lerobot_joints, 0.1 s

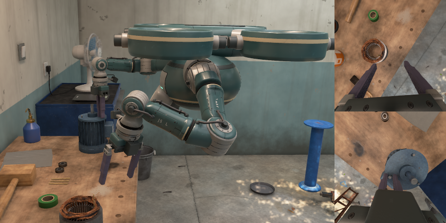R joints 72 50 -68 78 78 -95 -13, 397 -295 172, 0 0 -100, 62 -79 0, 15. L joints -14 60 28 118 76 -97 141, 278 348 178, 24 -19 -95, -80 -59 -8, 80. Torso joints 688. Camera 201 1247 612, -6 -96 -26, -100 6 2
{"right_j1.pos": 72.4, "right_j2.pos": 50.1, "right_j3.pos": -68.2, "right_j4.pos": 78.2, "right_j5.pos": 77.5, "right_j6.pos": -95.4, "right_j7.pos": -12.9, "right_grip.pos": 18, "left_j1.pos": -13.6, "left_j2.pos": 60.2, "left_j3.pos": 28.2, "left_j4.pos": 118.1, "left_j5.pos": 76.1, "left_j6.pos": -97.4, "left_j7.pos": 140.6, "left_grip.pos": 100, "t1.pos": 687.8}

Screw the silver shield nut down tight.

{"right_j1.pos": 74.4, "right_j2.pos": 50.5, "right_j3.pos": -71.6, "right_j4.pos": 77.9, "right_j5.pos": 79.2, "right_j6.pos": -93.9, "right_j7.pos": -42.6, "right_grip.pos": 18, "left_j1.pos": -13.7, "left_j2.pos": 60.1, "left_j3.pos": 28.1, "left_j4.pos": 118.1, "left_j5.pos": 76.0, "left_j6.pos": -97.3, "left_j7.pos": 140.6, "left_grip.pos": 100, "t1.pos": 688.5}
